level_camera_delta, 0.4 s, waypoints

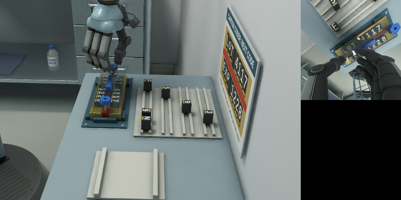R -106 474 997, 0 100 -1, -63 0 -78, 36, tips 0 -31 176, 30 28 178, 0 28 178, -30 28 178. Base. Camera 572, 1 52 85, 100 -2 0

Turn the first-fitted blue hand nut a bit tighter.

R501501532500419501501t500499500i500500500m500501500r500500500 B500500500
